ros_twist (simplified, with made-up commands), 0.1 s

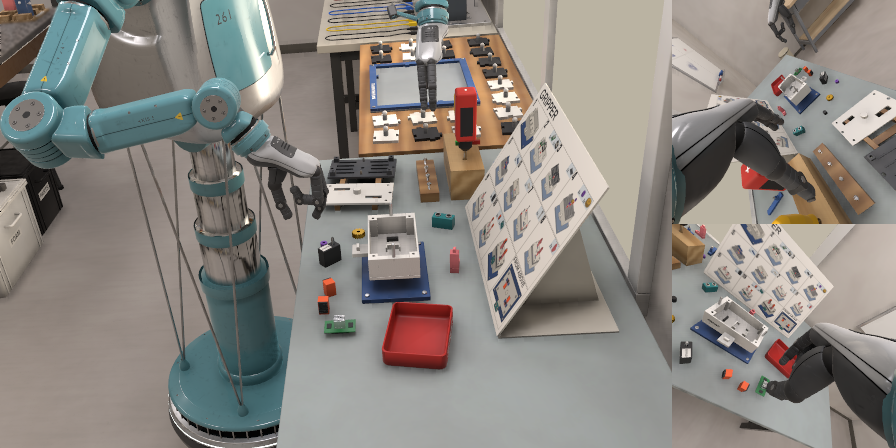R 420 -338 999, 0 0 -100, 96 28 0, 19, tips 15 23 124, 16 70 125, 6 44 74. L 462 147 1018, 0 0 -100, -34 94 0, 96, tips 15 12 123, 21 -106 124, 4 -106 125. Base. Camera 973 -1251 1599, -41 76 -51, 90 43 -9

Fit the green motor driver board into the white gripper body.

right_twist: {linear: {x: 0.000, y: 0.000, z: 0.000}, angular: {x: 0.00, y: 0.00, z: 0.00}}
right_gripper: {position: 0.019}
right_thumb: {thumb_x: 0.000, thumb_y: 0.000, thumb_z: 0.000}
right_index: {index_x: 0.000, index_y: 0.000, index_z: 0.000}
right_middle: {middle_x: 0.000, middle_y: 0.000, middle_z: 0.000}
left_twist: {linear: {x: 0.000, y: 0.000, z: 0.000}, angular: {x: 0.00, y: 0.00, z: 0.00}}
left_gripper: {position: 0.096}
left_thumb: {thumb_x: 0.000, thumb_y: 0.000, thumb_z: 0.000}
left_index: {index_x: 0.000, index_y: 0.000, index_z: 0.000}
left_middle: {middle_x: 0.000, middle_y: 0.000, middle_z: 0.000}
cmd_vel: {linear: {x: 0.024, y: 0.013}, angular: {z: -0.38}}
